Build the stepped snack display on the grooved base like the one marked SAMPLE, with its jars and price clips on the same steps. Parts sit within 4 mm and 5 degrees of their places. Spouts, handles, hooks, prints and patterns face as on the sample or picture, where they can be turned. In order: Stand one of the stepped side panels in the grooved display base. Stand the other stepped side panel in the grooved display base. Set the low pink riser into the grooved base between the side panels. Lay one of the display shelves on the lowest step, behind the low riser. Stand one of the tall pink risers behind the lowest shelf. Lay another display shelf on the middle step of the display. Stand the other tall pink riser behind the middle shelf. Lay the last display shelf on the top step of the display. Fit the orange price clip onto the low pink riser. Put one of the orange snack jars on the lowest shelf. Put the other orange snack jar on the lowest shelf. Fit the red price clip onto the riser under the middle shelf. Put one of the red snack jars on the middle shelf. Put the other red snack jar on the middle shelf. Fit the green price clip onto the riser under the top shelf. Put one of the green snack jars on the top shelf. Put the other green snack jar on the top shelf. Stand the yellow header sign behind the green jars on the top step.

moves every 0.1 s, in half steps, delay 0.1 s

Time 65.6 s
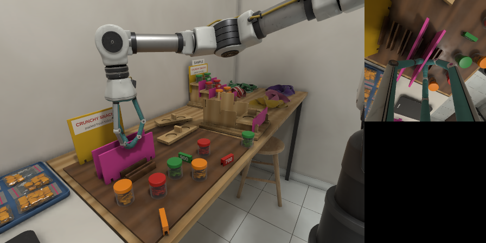C521 R457567382499600500577501436001t500489698i502503698m494503698e538495419

R503448499
R513418506
R531406518
R559414539
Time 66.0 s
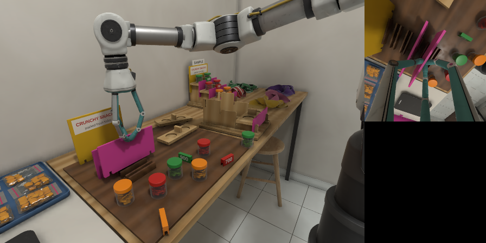C521 R457559382499600500577501436001t500489698i502503698m494503698e538492420

R586430558
R608452572501498498500
R618466579
R622476580
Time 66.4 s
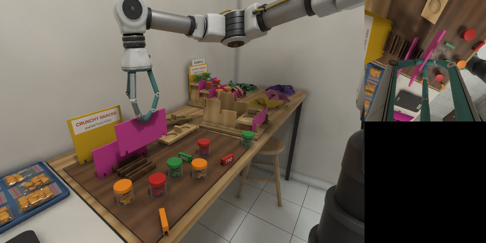C521 R470548392499600501577501436001t500489698i502503698m494503698e547488431

R622480580
R622480580501498498500
R622480580t500515494i484487491
R622480580499498497500
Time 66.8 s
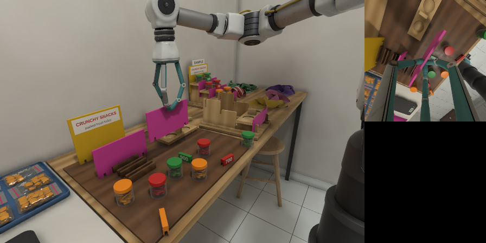C521 R490545405499600501577502437001t500489698i502503698m494503698e566487444

R621480582499498497500
R621478582
R621478582
R622478580501498498500
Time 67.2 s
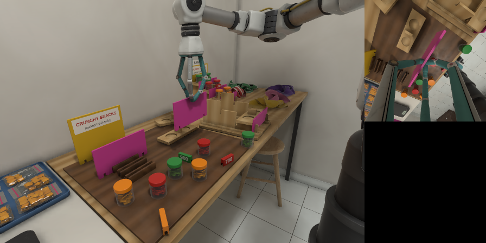C521 R509542419499600500578501438001t500490698i502503698m494504698e587485453

R622480580
R622480580500498500500
R622480580
R622478580500498500500
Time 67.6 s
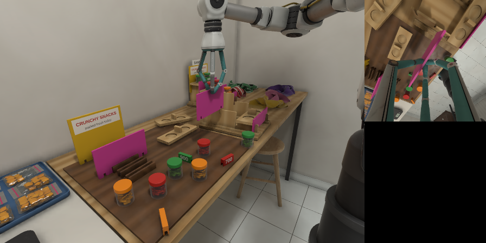C521 R529540433499600500579501438001t500490698i502503698m494504698e611482456

R622478580501498498500
R621478582
R620482580
R616494578501498498500t500514495i484486491
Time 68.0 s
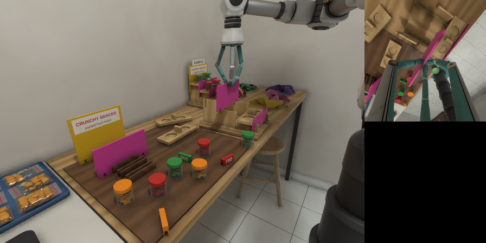C521 R549537447499600500579501439001t500490698i502503698m494504698e634477453

R608510572
R583530554
R553542534
R525536513
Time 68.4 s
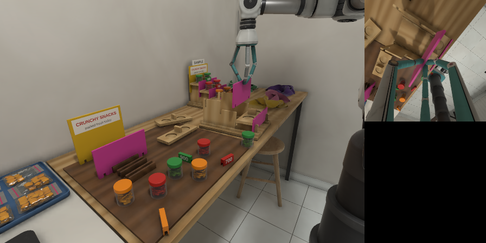C521 R565539458500600500580500440001t500489698i502503698m494503698e652472447

hold
hold
hold
hold
hold
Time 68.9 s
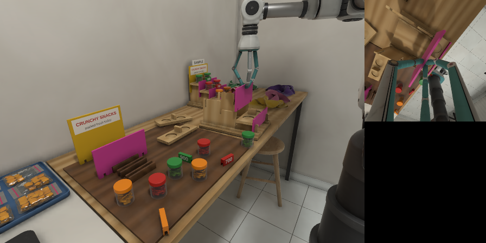C521 R567543459500600501580500440001t500489698i502503698m494503698e655472446

hold
R499496497
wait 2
R499498497i485485491
R500502496
R500508496499498502500
R502510496
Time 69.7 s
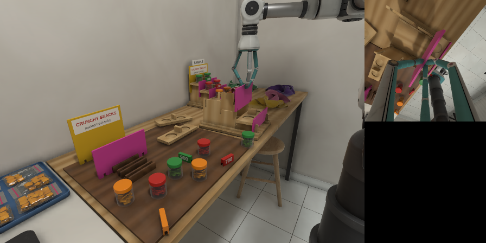C521 R567543459500600501580500440001t500489698i502503698m494503698e655472446

R501512498
R501512498502498501500
R499512497
R499512497
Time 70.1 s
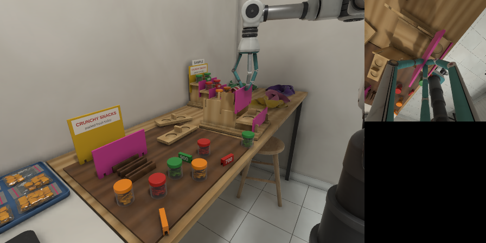C521 R567546460499600500580501441001t500489698i502503698m494503698e655472446

R501512498
R499512497
R499512497
R500510496
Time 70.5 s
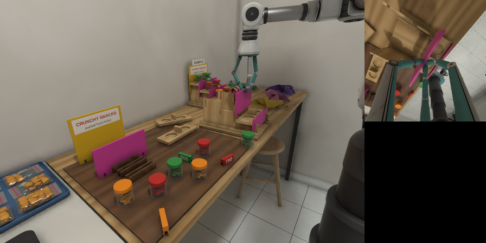C521 R567548460499600501581501441001t500489698i502503698m494503698e655473446

R502512496
R502512496
R501514498
R501498498
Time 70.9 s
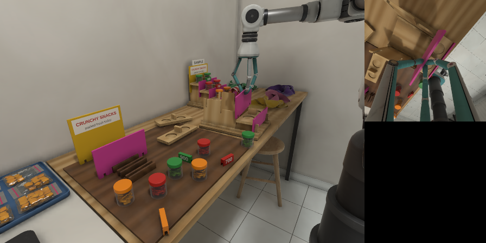C521 R566550459499600501581502441001t500489698i502502698m494503698e655473446

hold
hold
hold
hold
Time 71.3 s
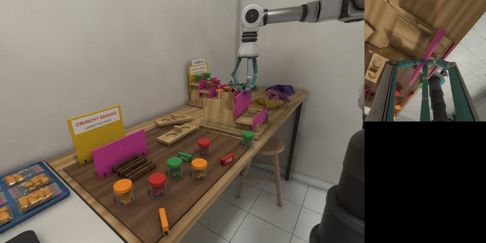C521 R566549459499600501581501441001t500489698i502502698m494503698e655473446

hold
R501498498
R501490498
R501484498
R501478498
R499476497
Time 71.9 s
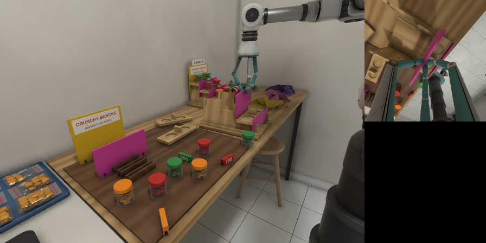C521 R567548460499600501581501441001t500489698i502502698m494503698e655473446

R500480496
hold
Rt500515495i486484492
hold
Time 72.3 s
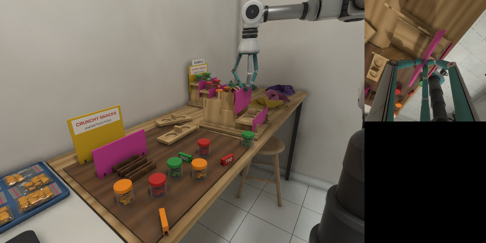C521 R567546460499600501581501441001t500489698i502502698m494503697e655472446

hold
R499498497
R501504498497502501500
R501508498
R501512498497502501500
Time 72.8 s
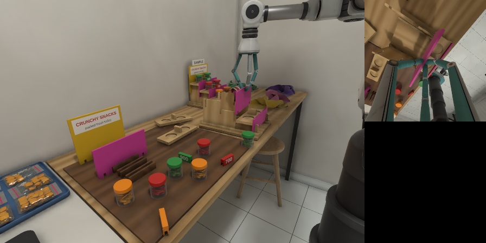C521 R567546460499600501581501441001t500489699i503502698m495503697e655472446

R502512496
R502512496
R502512496
R501514498
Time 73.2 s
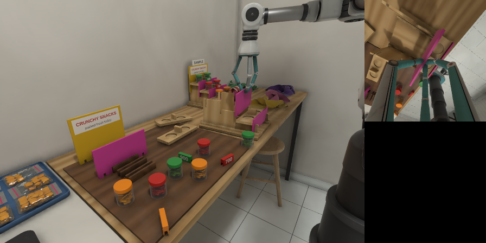C521 R567548460498600499580501440001t500489699i503502698m495503697e656473445

R499514497
R501516498
R501496498
R504494502
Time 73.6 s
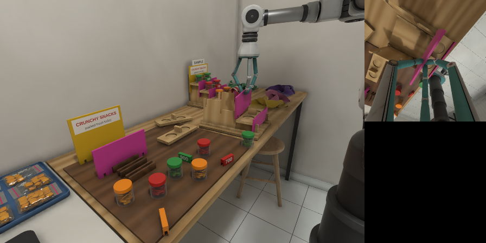C521 R566550459498600499580501440001t500489699i502502698m494503697e655473445

hold
hold
hold
hold
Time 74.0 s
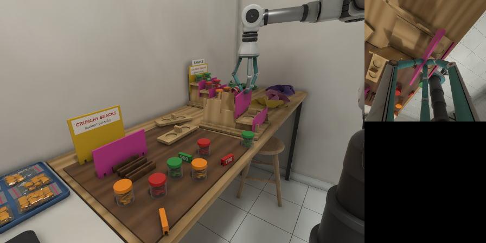C521 R567549459498600499580501440001t500489699i502502698m495503697e656473445

R501490498
R501484498
R501476498
R499474497
hold
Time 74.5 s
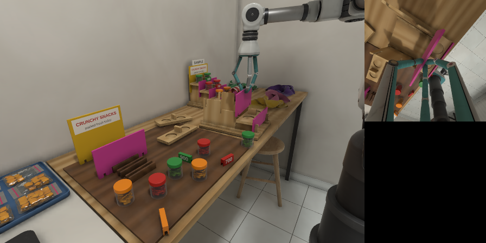C521 R567548460499600499580501440001t500489699i503502698m495503697e656473445

hold
hold
hold
hold
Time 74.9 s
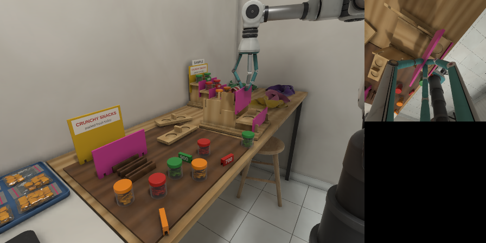C521 R567546460498600499580501440001t500489699i503502698m495503697e656472445

R500500496499502502500
R500506496
R502510495497504501500
R502512496497504501500
R502512496
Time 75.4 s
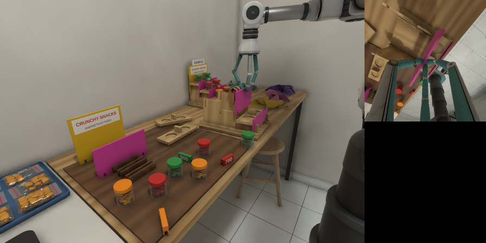C521 R567547459498600498579501439001t500489699i503502698m495503697e656472445

R500512496499502502500
R500512496
R500512496
R499512497
